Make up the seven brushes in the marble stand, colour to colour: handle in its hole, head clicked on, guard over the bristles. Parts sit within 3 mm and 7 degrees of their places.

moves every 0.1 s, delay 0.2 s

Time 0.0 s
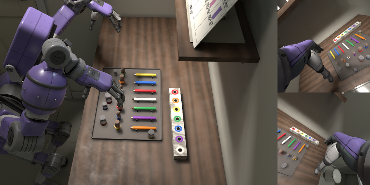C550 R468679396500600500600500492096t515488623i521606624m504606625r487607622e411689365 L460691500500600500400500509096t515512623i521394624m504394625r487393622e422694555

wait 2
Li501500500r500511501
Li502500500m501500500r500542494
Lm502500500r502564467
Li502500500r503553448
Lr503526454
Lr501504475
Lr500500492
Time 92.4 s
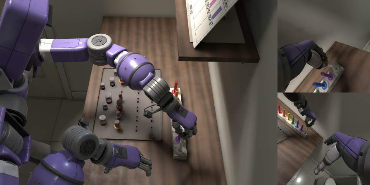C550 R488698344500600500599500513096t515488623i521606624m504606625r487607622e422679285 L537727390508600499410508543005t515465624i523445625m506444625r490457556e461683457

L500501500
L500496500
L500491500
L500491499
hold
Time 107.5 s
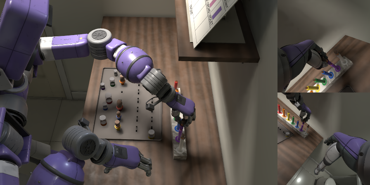C550 R488698344500600500599500513096t515488623i521606624m504606625r487607622e422679285 L538725403508600503404507525006t515465625i525443626m507445626r490457555e460682465

L500503500
L500503500
hold
Li497511495
hold
hold
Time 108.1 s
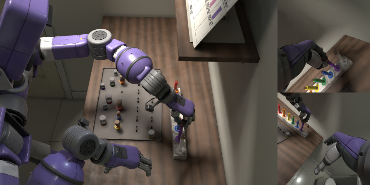C550 R488698345500600500599500513096t515488623i521606624m504606625r487607622e422679285 L538726403509600503404507526006t514465624i525443626m507445626r490457555e460683465

L500507500
L500512500
L500515500
L500517500
L500518500501500501500
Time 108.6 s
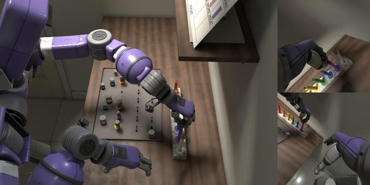C550 R488698345500600500599500513096t515488623i521606624m504606625r487607622e422679285 L538727403509600503404508526006t513466624i524444625m507445626r490457555e460684465

L500518500t504484495i498507498m499506496
L500518500
L500515501
hold
hold
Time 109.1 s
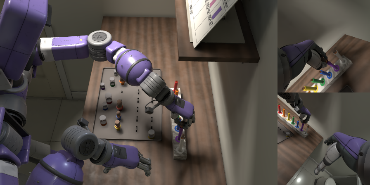C550 R488698344500600500599500513096t515488623i521606624m504606625r487607622e422679285 L538729403510599503404509526006t511465624i524444625m506445625r490457555e460685465

L500510502t504489497i499506498m500505498
L500505502t501496499i500502499m500502499
L501501501t500501500i500499500m500499500
L500497501t500501500i500499500m500499500
L499488501t500502500i499498500m500498500
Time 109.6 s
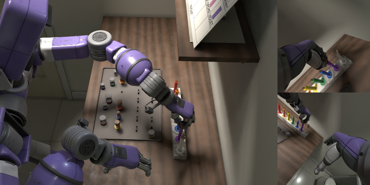C550 R488698344500600500599500513096t515488623i521606624m504606625r487607622e422679285 L538729403509600503404508526006t511465624i524443625m506444625r490457555e460685465

L497479501t500502500i500498500m500497500
L489475504t501506500i500494500m500493500r500501502e498483510
L479478508500501500500t502511500i500489500m500488500r500501505
L468484514500503501500t503510500i500488500m500488500r500501506
L458492518500505502500t503507500i500492500r500501505
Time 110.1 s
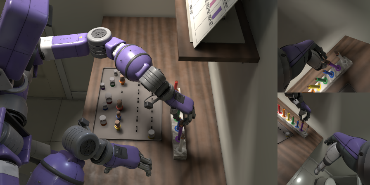C550 R488698344500600500599500513096t515488623i521606624m504606625r487607622e422679285 L536721404509600503404507526014t511468624i524439625m506440625r490457556e460680467

L454501520499507503500r500501505
L453509520499509503500r500501504e483505543
L454516521499511504500r500501503e481508541
L455520521500512504500r500501502e479511539
L457523521500512504500e478513535
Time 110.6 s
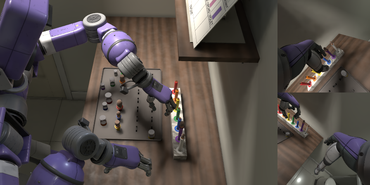C550 R488698344500600500599500513096t515488623i521606624m504606625r487607622e422679285 L514718413507600502407506535035t514478624i524428625m506428625r490459564e453679488

L459525521499511504500e476513533
L459528521499509504500e474514532
L460529521499508503500
L463527519500505502500
L466527518500503501500
